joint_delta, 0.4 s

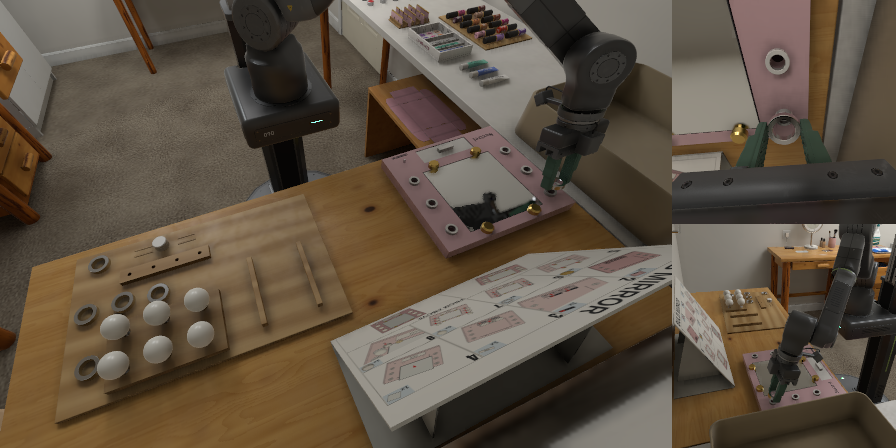R joints -49 62 62 -16 46 58, 590 442 64, 27 0 -96, -1 100 0, 36. Torso joints 464. Base. Camera 858 -136 553, -56 19 -81, 36 93 -3

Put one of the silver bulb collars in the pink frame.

R500513503493485505464 B500500500
